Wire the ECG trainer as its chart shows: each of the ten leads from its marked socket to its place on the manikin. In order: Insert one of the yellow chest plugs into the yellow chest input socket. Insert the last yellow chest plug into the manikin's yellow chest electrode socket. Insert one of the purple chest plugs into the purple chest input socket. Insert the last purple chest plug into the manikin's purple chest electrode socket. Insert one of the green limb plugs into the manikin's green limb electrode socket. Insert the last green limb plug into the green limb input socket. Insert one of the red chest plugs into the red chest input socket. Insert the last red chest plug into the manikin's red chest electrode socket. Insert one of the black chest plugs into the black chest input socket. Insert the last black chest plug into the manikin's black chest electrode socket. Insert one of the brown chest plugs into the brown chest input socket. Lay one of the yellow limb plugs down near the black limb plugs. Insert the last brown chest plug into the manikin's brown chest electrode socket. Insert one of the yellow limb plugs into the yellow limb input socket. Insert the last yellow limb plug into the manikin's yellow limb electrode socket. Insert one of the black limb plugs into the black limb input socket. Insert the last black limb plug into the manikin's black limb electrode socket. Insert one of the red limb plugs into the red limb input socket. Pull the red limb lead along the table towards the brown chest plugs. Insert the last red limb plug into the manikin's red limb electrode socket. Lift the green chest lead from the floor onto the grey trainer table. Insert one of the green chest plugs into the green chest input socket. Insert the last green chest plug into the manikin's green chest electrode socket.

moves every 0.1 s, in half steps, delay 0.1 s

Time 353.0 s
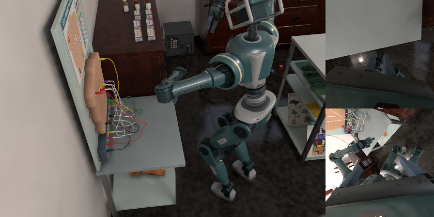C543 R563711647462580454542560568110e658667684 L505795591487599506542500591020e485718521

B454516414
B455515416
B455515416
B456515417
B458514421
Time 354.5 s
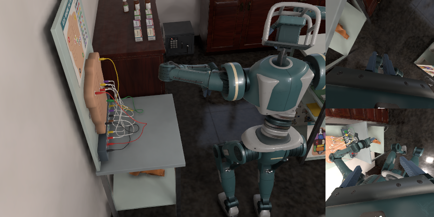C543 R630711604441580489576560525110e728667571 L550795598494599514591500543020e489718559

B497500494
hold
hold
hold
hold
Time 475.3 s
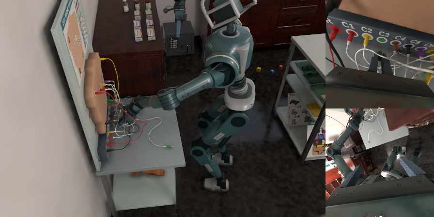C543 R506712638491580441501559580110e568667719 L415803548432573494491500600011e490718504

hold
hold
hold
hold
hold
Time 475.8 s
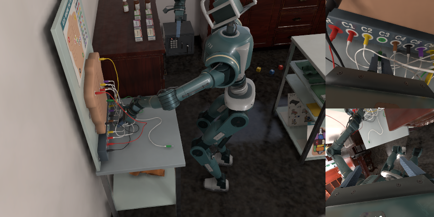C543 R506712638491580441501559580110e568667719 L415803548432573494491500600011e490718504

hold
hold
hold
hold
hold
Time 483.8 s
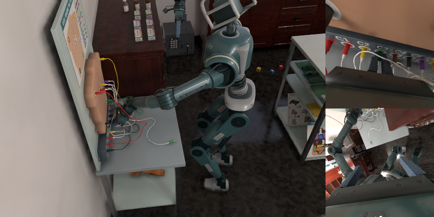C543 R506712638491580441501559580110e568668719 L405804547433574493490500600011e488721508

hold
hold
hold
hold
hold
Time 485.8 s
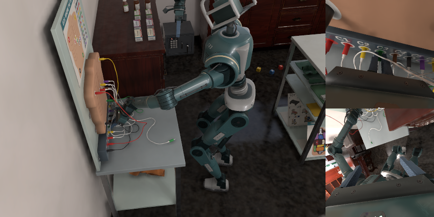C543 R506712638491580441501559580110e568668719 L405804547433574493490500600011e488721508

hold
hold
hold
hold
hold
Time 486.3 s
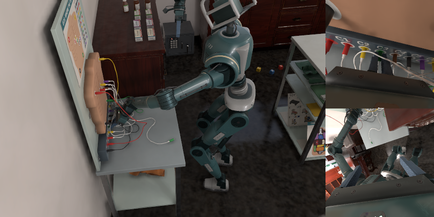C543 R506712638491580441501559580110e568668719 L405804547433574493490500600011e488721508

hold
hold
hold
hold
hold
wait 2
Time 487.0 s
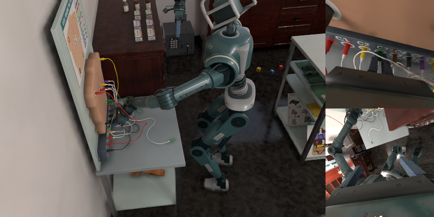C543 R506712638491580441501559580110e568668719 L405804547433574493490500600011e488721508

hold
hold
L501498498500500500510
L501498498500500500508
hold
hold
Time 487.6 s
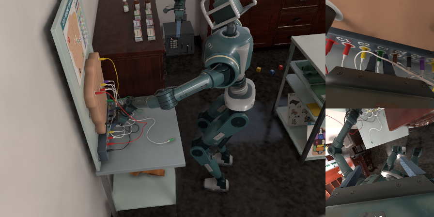C543 R506712638491580441501559580110e568668719 L405803547433574493490500599019e488721508

L502500501
L512488504
L523474503
L548474506
L572482507501498498500
L600486510503500495500
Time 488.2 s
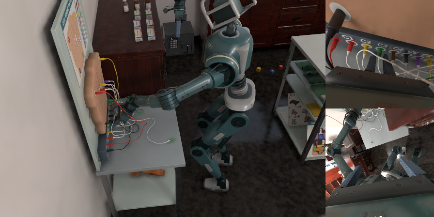C543 R506712638491580441501559580110e568668719 L415799548433574493490500599019e492718502

L615484510504500491500
L627486510505500485500
L634486509505502480500e546486452
L633486506508502475500e551484452
L629488501513500469500e555488452
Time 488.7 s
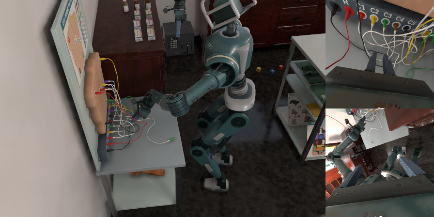C543 R506711638491580441501560580110e568667719 L448794550444583498490496599019e505715488

L619492494521488461500
L613496489530470457500
L593496484536450455500
L575500479537434456500
L558502477534424454500
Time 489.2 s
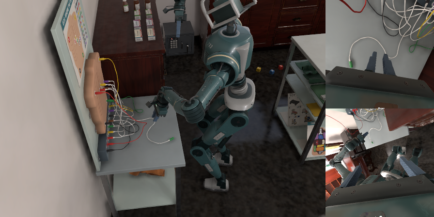C543 R506712638491580441501560580110e568667720 L473792547472596509462481590019e521715478

L547506477529418454500
L536504478522416455500
L529506477517418457500
L524506478511418456500
L522508478507414454500
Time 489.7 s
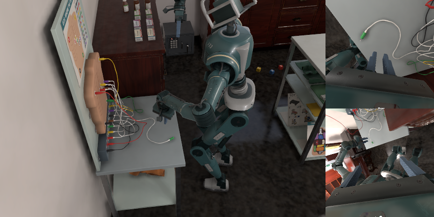C543 R506712638491580441501559580110e568667720 L484793541503598520404498527019e529716475

L517506479503416454500
L515508478498416454500
L514510480495418453500
L512510481491416451500
L509510482486418451500
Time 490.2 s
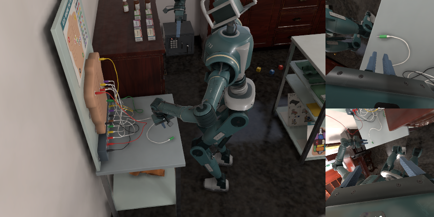C543 R506712638491580441501559580110e568667720 L488795535526592528420537453019e528716475

L506510483480418450521
Re501500498 L504514484478420449500e472498511
L503516486475420447500e467498513
L498518486469424449500
L500522487468426448500
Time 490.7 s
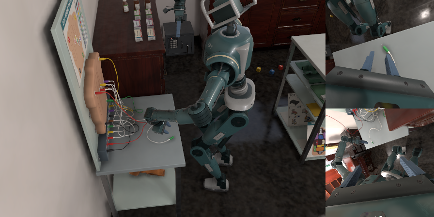C543 R506712638491580441501559580110e568667719 L489798532542584534485544411040e521717478

L499526488468430448500
L496532489467434450500
L495536493469448458500
L496540496474460467500e469526522
L498536499485478481500e481526515
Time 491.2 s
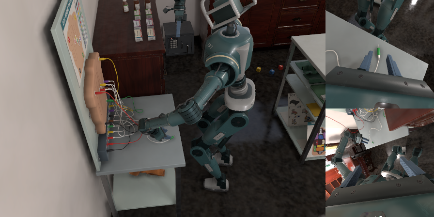C543 R506712638491580441501559580110e568667719 L488806529556573538549508413040e511721484

L501530498493490492500
L500516500
L500506500
hold
hold
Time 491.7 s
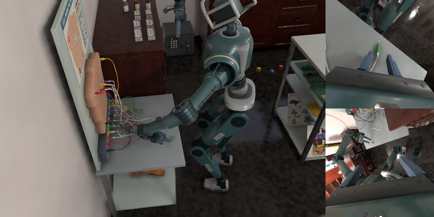C543 R506712638491580441501559580110e568667719 L488811529558572539556500417040e509723485

hold
hold
L508502511499496502479
L519504521499492502500
L521504521500490500500
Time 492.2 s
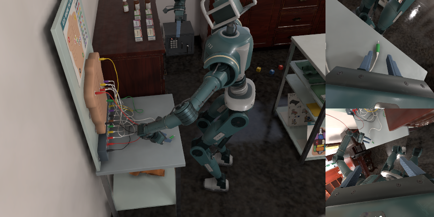C543 R506712638491580441501559580110e568667719 L489812531557572540557500418040e511723484

L516504517500492500500
L510504512
L507506508500498500500
L506512505
L508518506
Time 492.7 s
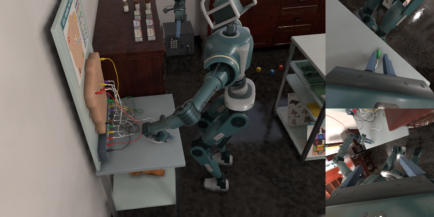C543 R506712638491580441501559580110e568667719 L493813534555572542561500421019e512723484

L504520504
L502516501
L500508500
hold
L500504500
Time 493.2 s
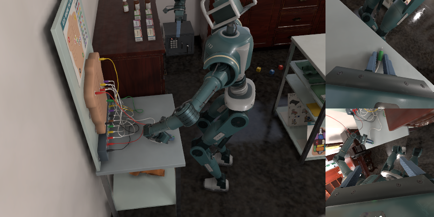C543 R506712638491580441501559580110e568667719 L494816535555572542561500421019e511724484

hold
L500504500500500500481
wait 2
L499504502501500503500
L499500502
L497482501
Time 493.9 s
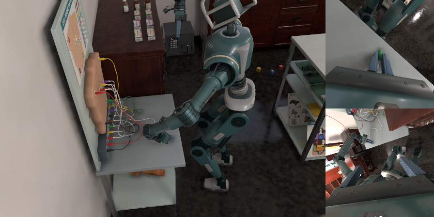C543 R506712638491580441501559580110e568667719 L494816534555572542561500421011e511724484

L496456500501502503500
L494422499504510511500
L493398501507520521500
L490390502512536535500
L487396505517552546500
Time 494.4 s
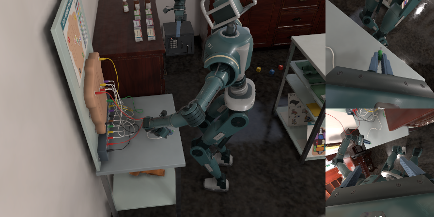C543 R506712638491580441501559580110e568667719 L492796535548578539548513413011e522718478

L484408510516564553500
L482420513515570555500
L481432515512574553500
L479440516508576551500
L475448519503580548500
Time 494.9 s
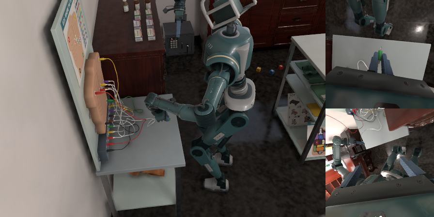C543 R506712638491580441501559580110e568667719 L487776538527593525476532408011e529715475

L473450522498584548500
L470454525495586547500
L470458525490584542500e473482513
L467460526485586539500e465478516
L463460529481588538500e462476519
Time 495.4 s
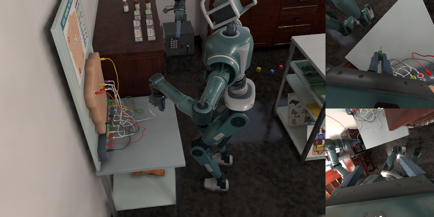C543 R506711638491580441501559580110e568667719 L480765543503599511415508448011e522712477

L461462530476588535500
L461464530471584530500
L460468531467582526500
L458468531463580524500
L453468532459580524500e450468542
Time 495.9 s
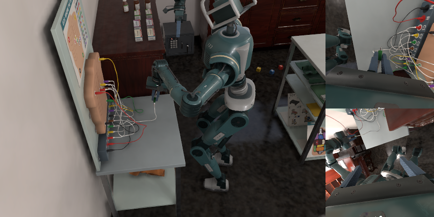C543 R506712638491580441501559580110e568667719 L468755552474596493408478533011e509706485

L450468533454582522500e452462548
L446470533449578517500e451464554
L441472533444576514500
L436474535443570512500
L427474535439568510500
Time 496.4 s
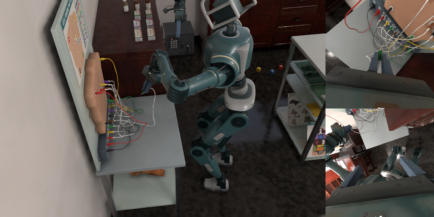C543 R506712638491580441501559580110e568667719 L455748560452585478451495587011e497697500

L412476530440560508500
L399480524447550507500
L386488515463532506500e473488549
L377494506479516505500e476498544
L387498498e480506535
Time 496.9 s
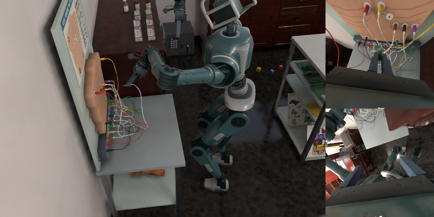C543 R506711638491580441501559580110e568667719 L426743566435569468491535593011e488693514

L405500493499502502500e484510528
L435500492e488510519
L461502494e495504511
L481502497e497502505
hold
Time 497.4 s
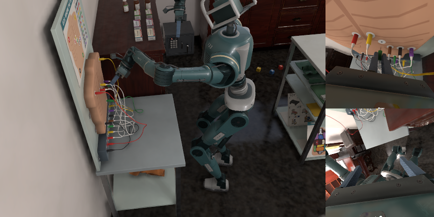C543 R506712638491580441501559580110e568667719 L410743565434568468492536593011e485694520

hold
hold
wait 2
L496502498
L490502497
L488502496
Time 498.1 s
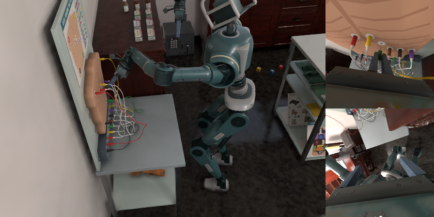C543 R506712638491580441501559580110e568667719 L410743565434568468492536593011e485695520

L490502497
L490502497
L487500498
L487500498
L487500498
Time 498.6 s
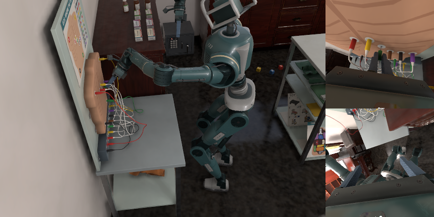C543 R506712638491580441501559580110e568667719 L407744565435569468492536593011e485695521

L488500496
L486500497
L484500496
L484500496
L479500496
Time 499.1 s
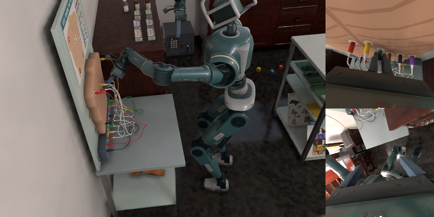C543 R506711638491580441501559580110e568667719 L405743565435569468492536593011e484696522

L478500496
L478500496
L478500496
L476500495
L496504500500500500500
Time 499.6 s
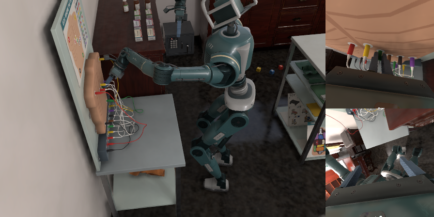C543 R506711638491580441501559580110e568667719 L404744565436570467492536593011e484696523

hold
hold
hold
hold
hold
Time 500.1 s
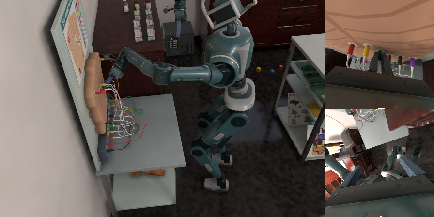C543 R506711638491580441501559580110e568667719 L404744565436570467492536593011e484696523

L497504501
L500504500
hold
hold
L502504501
L504504502
hold
hold
L500500500500500500500
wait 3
L500500500500500500510
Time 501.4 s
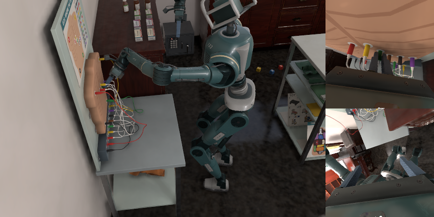C543 R506712638491580441501559580110e568667719 L404744564435569467491536593011e484696522

L500500500500500500508
hold
hold
L502498501
L511490505501500498500
L525478512
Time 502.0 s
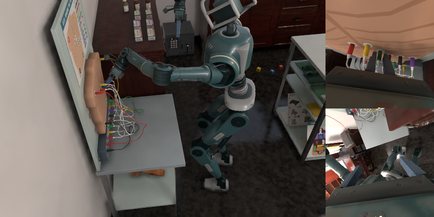C543 R506712638491580441501559580110e568667719 L404743565436569467492536593019e484696522

L554476513501500498500
L580482511
L606492508500500496500
L628500508500500491521e522482464
L642512506501500480500e521486466
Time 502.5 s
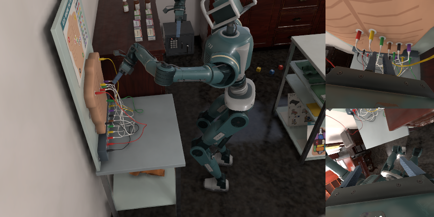C543 R506712638491580441501559580110e568667719 L427739568438571468493536593021e488692515

L646520503504498470500e518492473
L633524501503498466500e512496479
L619522499502500470500
L586514498502500479500
L555508498
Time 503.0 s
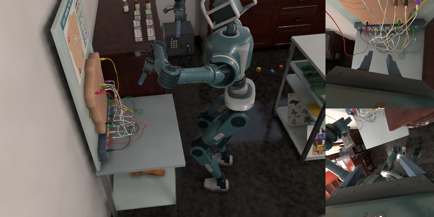C543 R506711638491580441501559580110e568667719 L458743567454584470501535594040e492691509

L528504498500498496500
L511502501
hold
hold
hold
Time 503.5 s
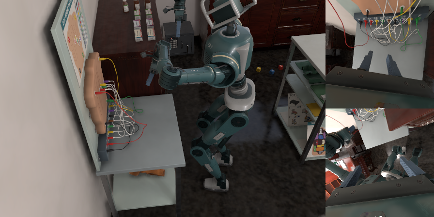C543 R506712638491580441501559580110e568667719 L463744567457585469501534594040e492691509

hold
hold
hold
hold
hold
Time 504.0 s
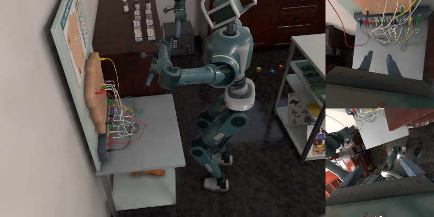C543 R506712638491580441501559580110e568667719 L463744567457585469501534594040e492691509

hold
hold
hold
hold
hold
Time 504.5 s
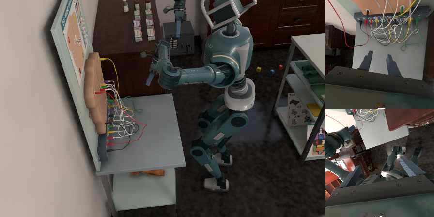C543 R506712638491580441501559580110e568667719 L463744567457585469501534594040e492691509

done
